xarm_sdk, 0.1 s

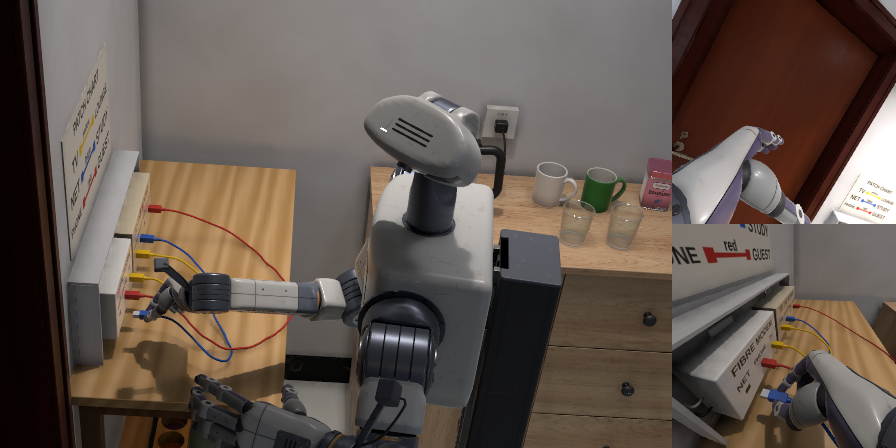R 563 -255 92, 62 6 -78, 10 -100 0, 2, tips 15 34 124, 16 58 125, 7 44 63, -10 41 57, -22 41 51. L 249 392 535, 53 -82 -24, -84 -45 -32, 96, tips 15 12 123, 21 -106 124, 4 -106 125, -13 -107 122, -28 -104 102. Camera 80 1331 1421, 7 -83 -55, -99 -13 8
right.set_servo_cartesian([563.2, -254.7, 92.3, 179.7, -38.6, 5.9])
right.set_gripper_position(19)
right.move_thumb(15.0, 34.2, 123.9)
right.move_index(16.4, 58.5, 125.4)
right.move_middle(6.5, 44.1, 63.3)
right.move_ring(-9.8, 41.2, 56.8)
right.move_little(-21.7, 40.9, 51.4)
left.set_servo_cartesian([248.7, 391.7, 535.3, -126.8, -66.6, -112.6])
left.set_gripper_position(850)
left.move_thumb(15.0, 12.0, 123.1)
left.move_index(21.1, -105.7, 124.2)
left.move_middle(4.0, -106.2, 125.3)
left.move_ring(-12.6, -106.9, 121.5)
left.move_little(-28.2, -104.4, 102.2)

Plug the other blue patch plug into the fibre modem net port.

right.set_servo_cartesian([572.4, -254.6, 93.3, 179.5, -38.6, 5.9])
right.set_gripper_position(0)
right.move_thumb(17.0, 50.4, 118.2)
right.move_index(18.7, 42.1, 119.4)
right.move_middle(6.5, 44.8, 62.6)
right.move_ring(-9.9, 41.1, 56.8)
right.move_little(-21.3, 40.8, 51.3)
left.set_servo_cartesian([248.9, 392.2, 535.0, -126.9, -66.6, -112.5])
left.move_index(21.1, -105.6, 124.2)
